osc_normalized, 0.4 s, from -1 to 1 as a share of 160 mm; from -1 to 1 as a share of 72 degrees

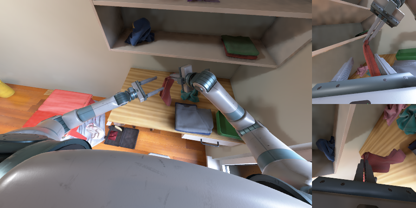R 627 -3 1176, 66 49 -57, -46 -34 -82, 5. L 599 80 1125, 63 -77 0, -76 -62 -21, 80. Base. Head 10 58. Camera 123 13 1641, 52 9 -85, 17 -98 0

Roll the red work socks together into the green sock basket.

[0.000, -0.003, 0.000, 0.000, 0.000, 0.000, 0.96, 0.219, -0.425, 0.059, -0.037, -0.007, -0.024, -0.25, 0.000, 0.000, 0.000, 0.000, 0.000]
